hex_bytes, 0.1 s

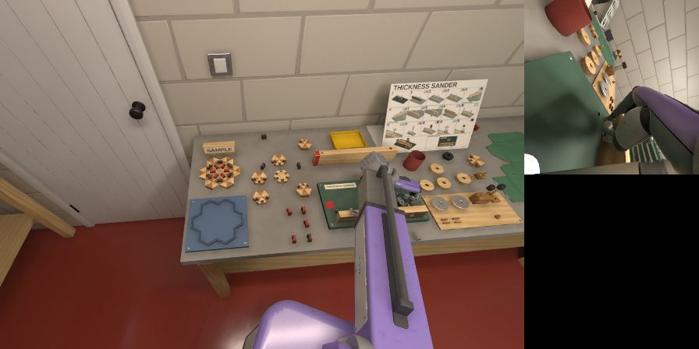R 542 783 462, 28 85 -45, 96 -27 8, 0, tips 15 35 122, 16 62 122, 6 32 77, -8 29 70, -16 30 59. Base. Camera 831, 0 80 60, 100 0 0

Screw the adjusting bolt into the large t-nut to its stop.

8028007F87CB80B81DFFF8017DF80F7F982680D7FB8027F08018027F2800800800800800800
